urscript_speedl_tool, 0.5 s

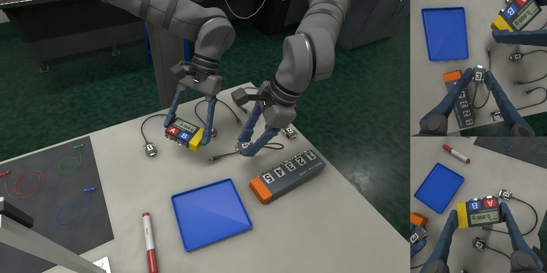R -40 470 398, -25 87 -43, -86 0 50, 102. L 115 460 347, -26 97 -2, -10 0 99, 29. Camera 568, 1 78 63, 100 -2 0

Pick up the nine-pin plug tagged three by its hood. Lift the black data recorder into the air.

speedl(in_tool([-0.004, -0.026, -0.024, 0.35, 0.00, -0.60]), a=5) # right
rq_move(65) # right
speedl(in_tool([0.029, -0.021, -0.010, -0.17, 0.00, 0.65]), a=5) # left
rq_move(255) # left
